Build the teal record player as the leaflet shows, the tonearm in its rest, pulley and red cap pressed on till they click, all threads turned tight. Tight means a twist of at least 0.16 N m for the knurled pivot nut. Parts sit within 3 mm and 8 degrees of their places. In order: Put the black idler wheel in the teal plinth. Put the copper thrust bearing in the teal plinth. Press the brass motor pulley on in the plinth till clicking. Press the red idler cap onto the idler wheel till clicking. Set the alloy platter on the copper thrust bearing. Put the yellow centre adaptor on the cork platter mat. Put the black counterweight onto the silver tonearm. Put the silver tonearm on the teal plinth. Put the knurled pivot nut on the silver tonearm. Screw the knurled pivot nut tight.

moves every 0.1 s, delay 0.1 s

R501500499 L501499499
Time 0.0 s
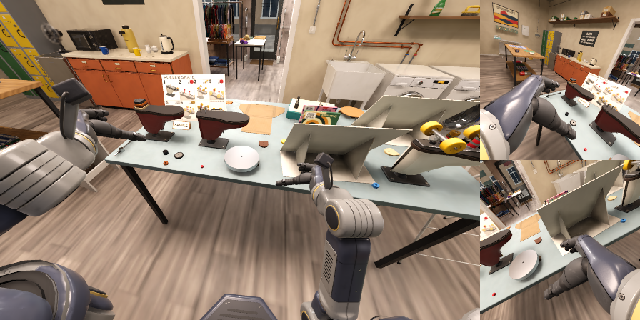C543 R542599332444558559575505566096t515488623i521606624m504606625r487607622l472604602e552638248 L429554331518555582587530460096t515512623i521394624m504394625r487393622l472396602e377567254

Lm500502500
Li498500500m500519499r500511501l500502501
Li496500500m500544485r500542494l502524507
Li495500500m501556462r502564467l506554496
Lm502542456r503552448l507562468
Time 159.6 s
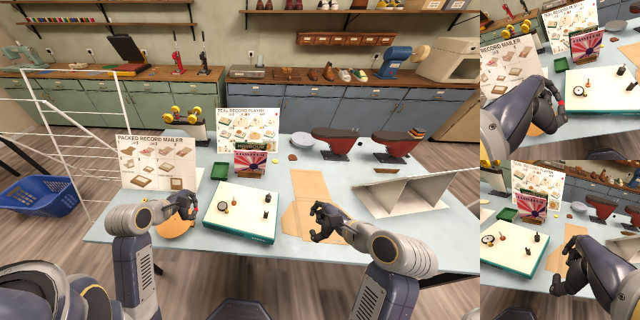C543 R557626305461591512528500596029t516517607i516577607m506543574r490540566l479539559e552639226 L463632319539592505513500401002t519466606i520442608m507455563r490457556l478458550e452639236

L524523533502500499500
L524523533502500499500
L523523532502501499500
L519524527502500499500
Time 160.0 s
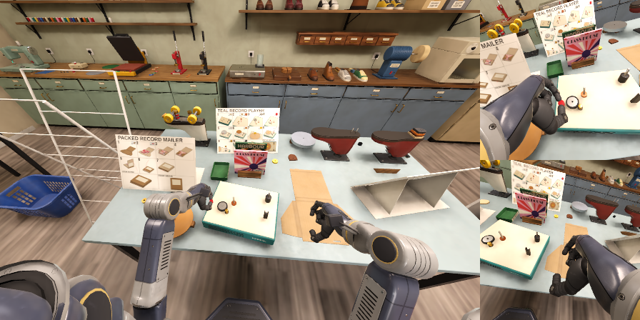C543 R557626305461591512528500596029t516517607i516577607m506543574r490540566l479539559e552638226 L475643336541591506511501401002t519466606i520442608m507455563r490457556l478458550e448639242

L514526520502500499500
L508529511
L504530503
L501526499
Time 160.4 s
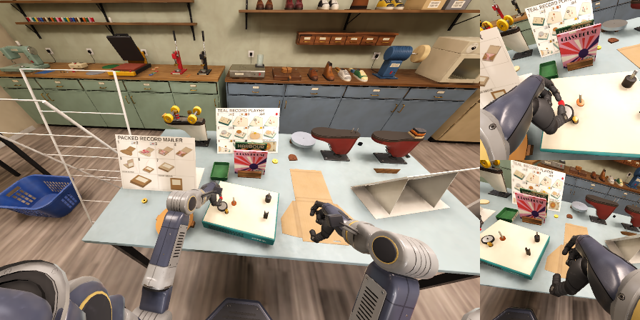C543 R557626304461591512528500596029t516517607i516577607m506543574r490540566l479539559e552638226 L480655344542591507510503401002t519466606i520442608m507455563r490457556l478458550e448639242

L499519499
L499511499
hold
hold
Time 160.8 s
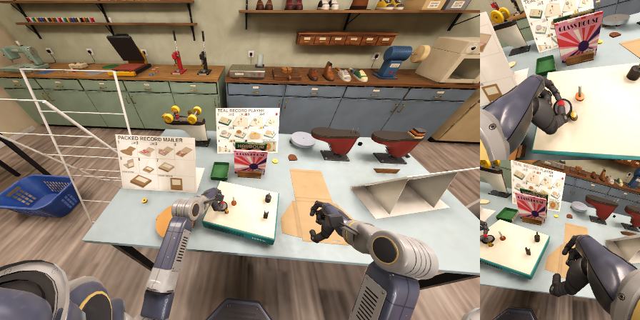C543 R557626305461591512528500596029t516517607i516577607m506543574r490540566l479539559e552638226 L480663344542591507510503401002t519466606i520442608m507455563r490457556l478458550e449639240

hold
L500500500
L499503500
L499504500
L499504500500500501500
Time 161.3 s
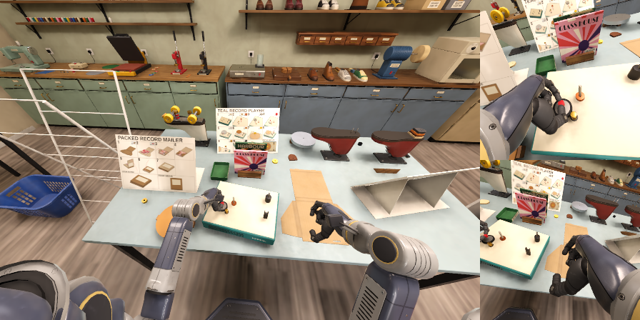C543 R557626305461591512528500596029t516517607i516577607m506543574r490540566l479539559e552638226 L480664344542591507511503401002t519466606i520442608m507455563r490457556l478458550e449639240

L499505500
L499505500
L499505499
L500505499
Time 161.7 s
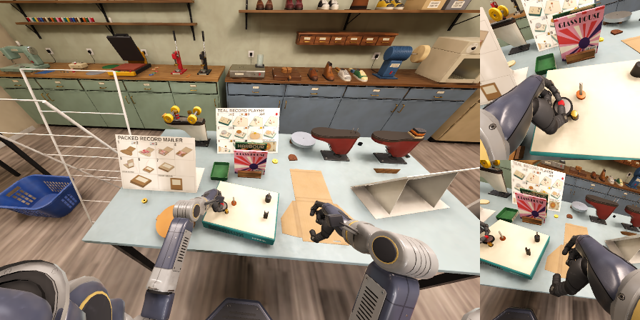C543 R557626305461591512528500596029t516517607i516577607m506543574r490540566l479539559e552638226 L480666344541591507510503401002t519466606i520442608m507455563r490457556l478458550e449639240

L500504499
hold
hold
L500501499t501487493i502512493m500500501r500500501l500500501
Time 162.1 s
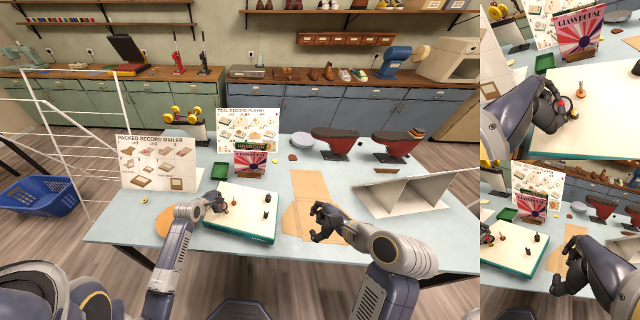C543 R557626305461591512528500596029t516517607i516577607m506543574r490540566l479539559e552639226 L480667345541591507510503401002t519466606i520443608m507455563r490457556l478458550e449639239

L500502499t502480488i503518488
L500504499t502479487i501519487
L500507499i497519487m500500499r500499499
L500509499
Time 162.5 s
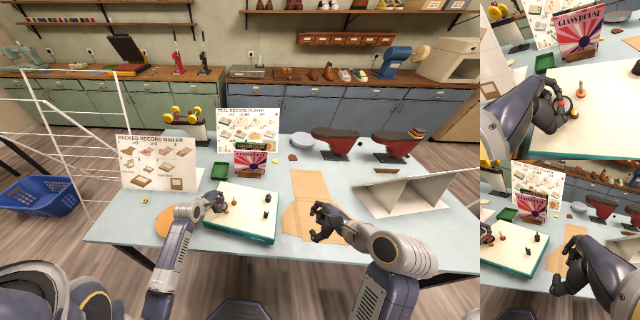C543 R557626305461591512528500596029t516517607i516577607m506543574r490540566l479539559e552639226 L480667345541591508510504401002t518466606i521442608m507455564r490457557l478458551e449639239

L499511499
L499512499
L499514499
hold
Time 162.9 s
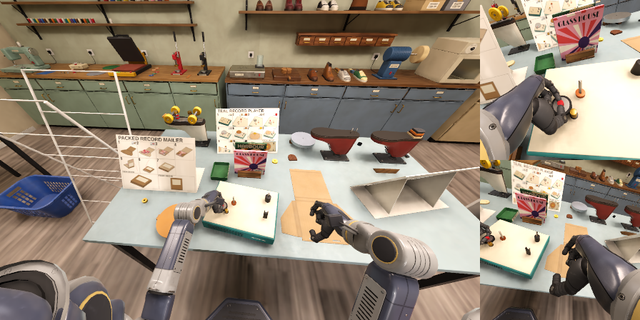C543 R557626305461591512528499596029t516517607i516577607m506543574r490540566l479539559e552639227 L480668345541591509510505401002t518466605i519442608m507455563r490457556l478458551e449639240

L499513499
L499510499
R499500502 L498506499
L499502499
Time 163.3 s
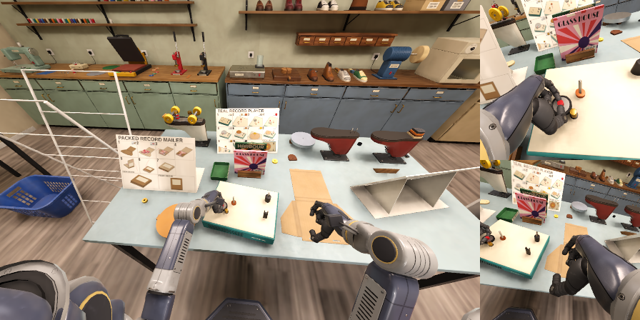C543 R557626305461591512528499596029t516517607i516577607m506543574r490540566l479539559e552639227 L480668345541591509510505401002t518466605i519442608m507455563r490457556l478458551e449639240

L499499499
L499497499
L499496499
Li504520485
